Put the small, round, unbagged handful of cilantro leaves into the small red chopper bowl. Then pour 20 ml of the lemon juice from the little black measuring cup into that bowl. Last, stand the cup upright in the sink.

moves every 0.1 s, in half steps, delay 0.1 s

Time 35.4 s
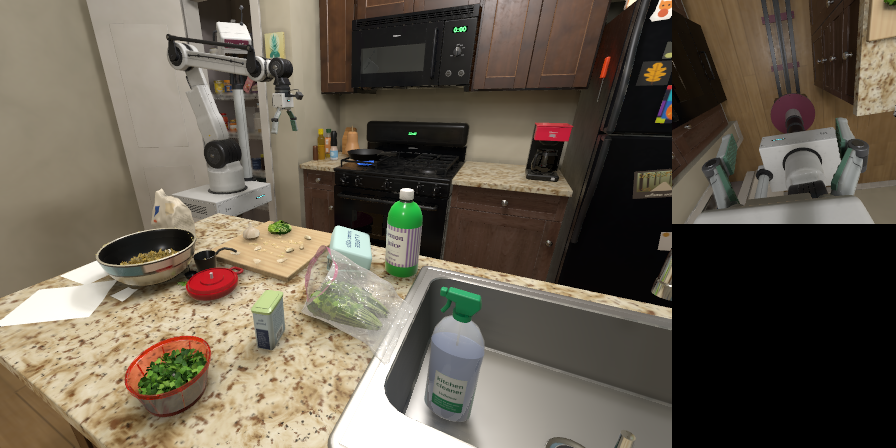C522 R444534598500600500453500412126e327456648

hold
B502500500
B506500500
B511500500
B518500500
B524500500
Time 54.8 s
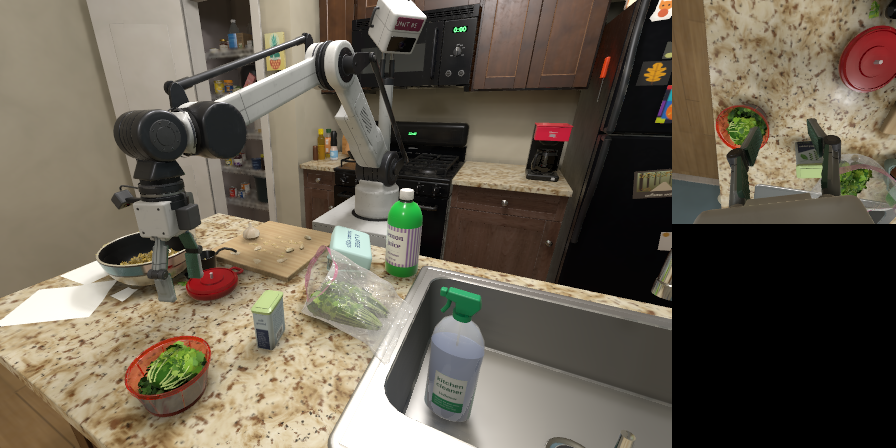C522 R430575372499600495512505599067e497478477

R475500645502472522500
R477500644502472522503
R475500645503472522500
R477500644503474520500
R477500644503474520500
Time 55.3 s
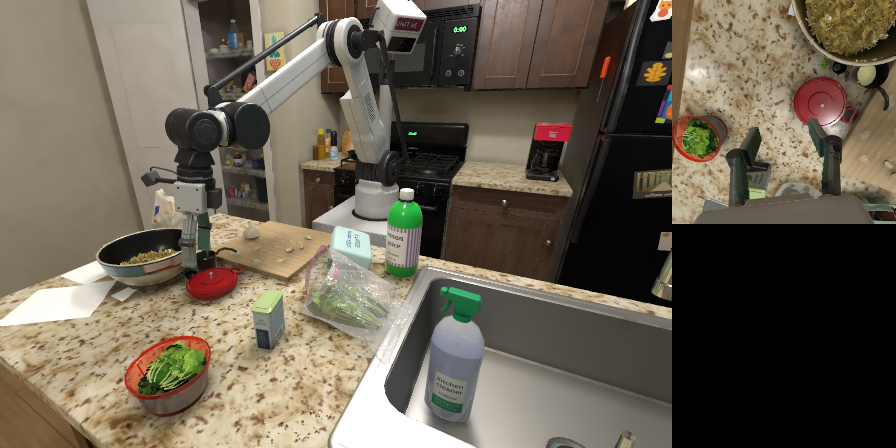C522 R424575400485599494492505600070e503464496

R477500644501472520500
R477500644501472520503
R474504643502472522500
R473512639502474522500
R469534613502478518500
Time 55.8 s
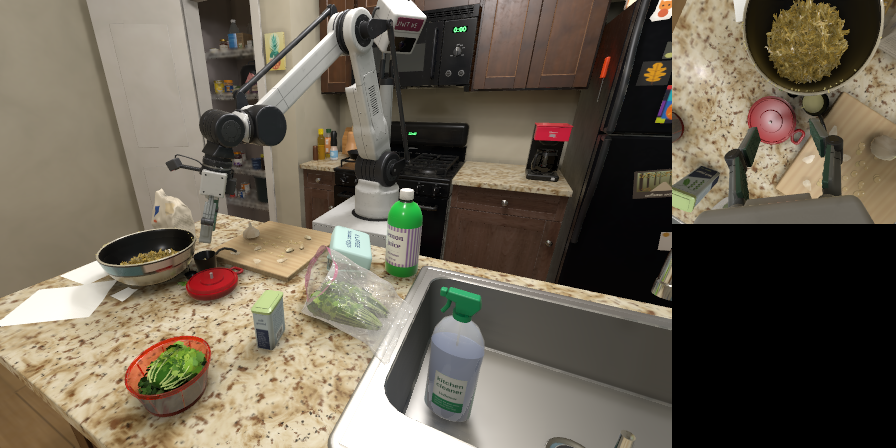C522 R419576429473596490472503596073e511456513

R466558579501484512500
R467568541
R475560517501496504500
R485540506
hold
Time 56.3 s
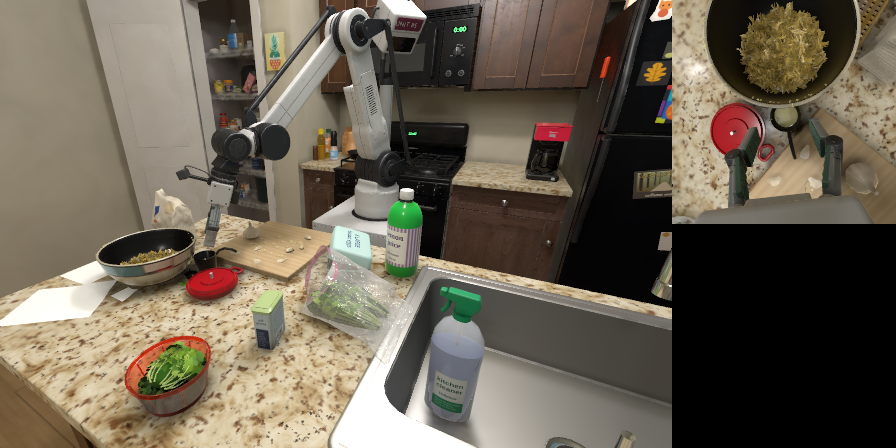C522 R413587438468594488465501594073e507457513

hold
hold
hold
R495512497
R488524495
R484538494
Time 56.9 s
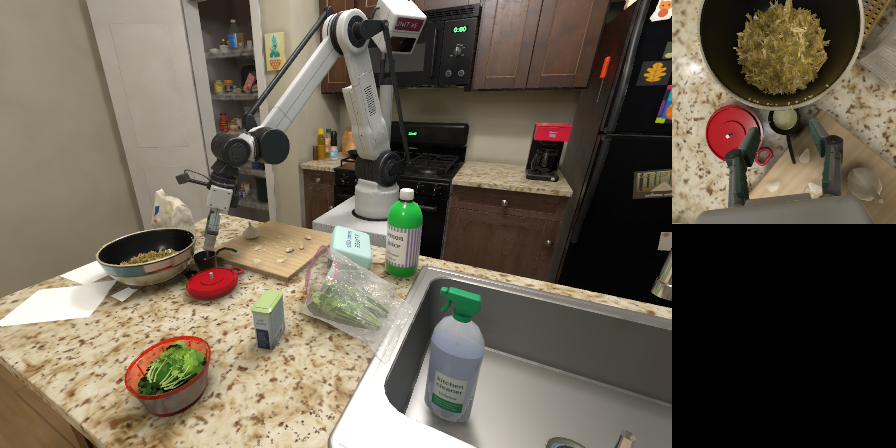C522 R413588438468594488465500594073e505458511

R482544494
R482546494
R482544494
R486538495
R491528496
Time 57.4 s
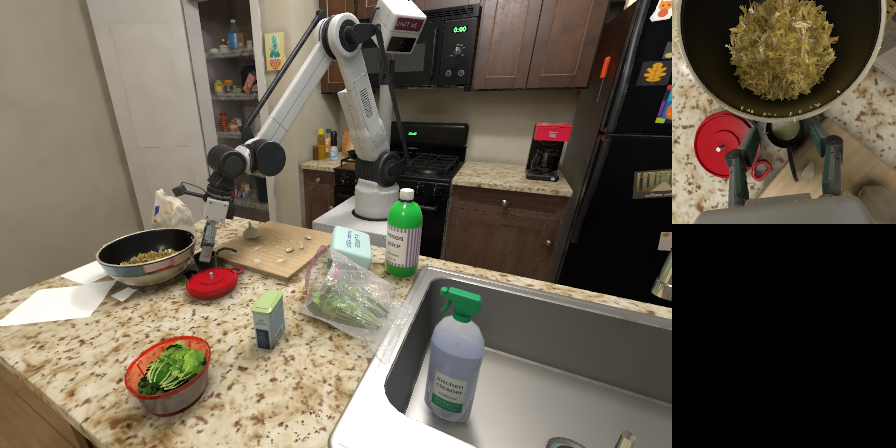C522 R409597437468594488466500594073e499462506

R496516499
hold
hold
R500500500500500500475
hold
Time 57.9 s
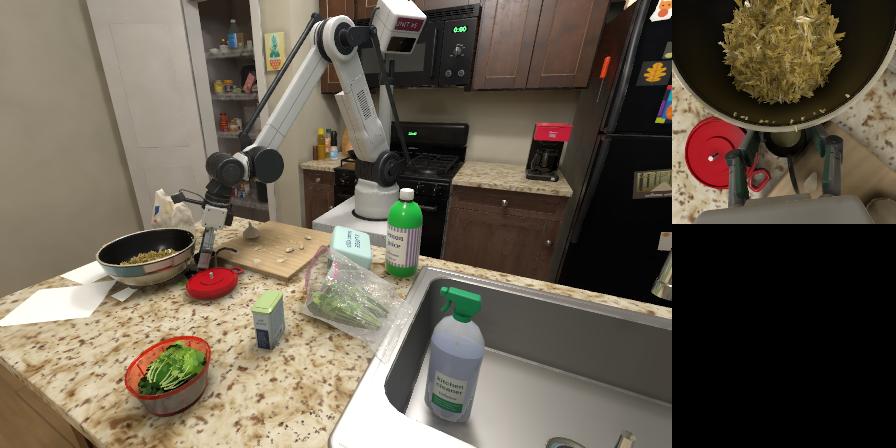C522 R408600437468594488466500594073e497463505

hold
hold
hold
hold
R500500500500500500493
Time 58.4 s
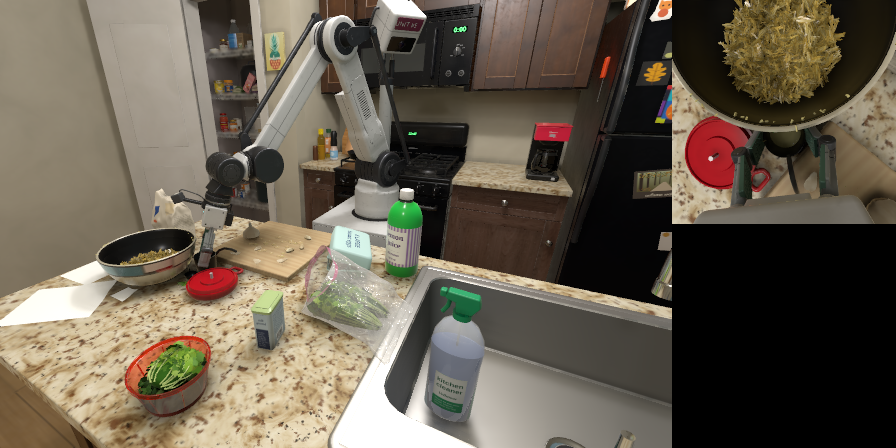C522 R408600437468594488466500594053e497463505

R500500500500500500504
hold
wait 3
R507488502
R516472506
R532450511
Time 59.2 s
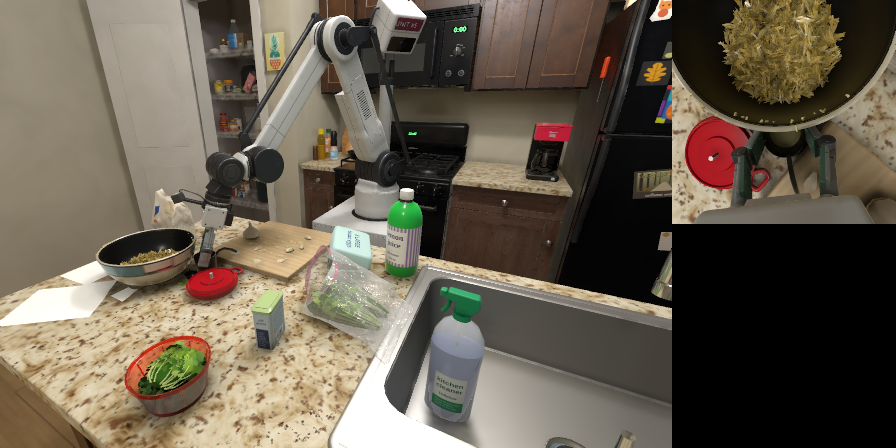C522 R409599437468594488466500594052e499462506

R544434510500502500500
R545424491500508500500
R542420463500514500500
R533422428500522500500
R527428402500530500500
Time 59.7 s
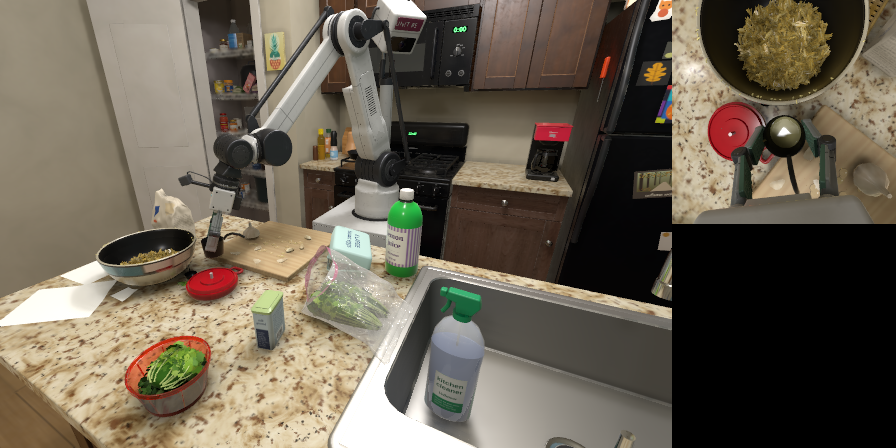C522 R416585435467594490470500595052e509457511

R524438383500536498500
R521452371499540496500
R521470365498544492500
R523484362498546490500
R523494362497546488500
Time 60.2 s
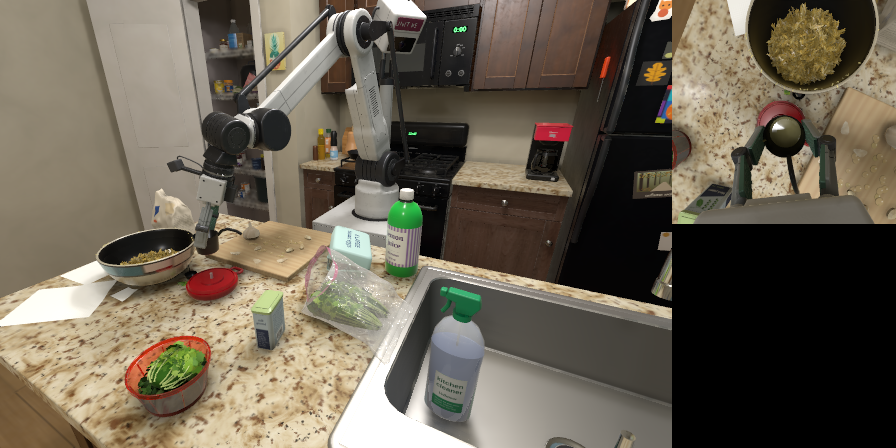C522 R421575411469595498496501600052e508461500

R523498362497546488500
R523500362497546488500
R523502362497546488500
R525504362496546484500
R525506362493542481500
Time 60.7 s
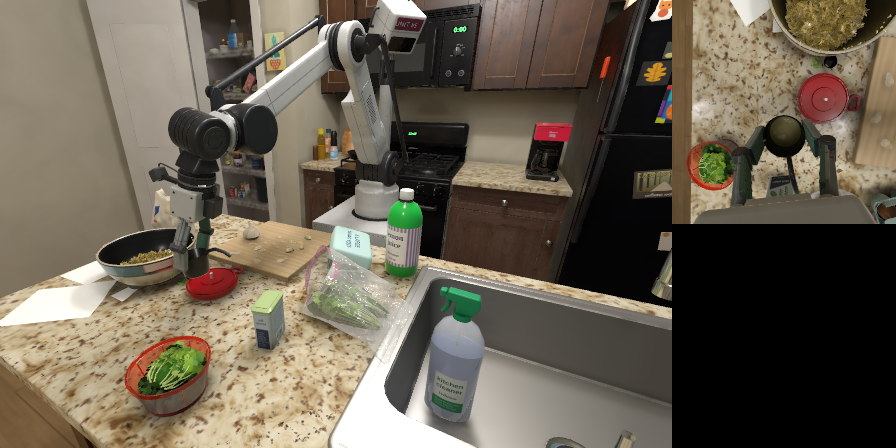C522 R426575384477597506528501596052e501473480

R524510366487538474500
R523514370484532469500
R522516377479528466500
R522518383476524463500
R520516392477520465500
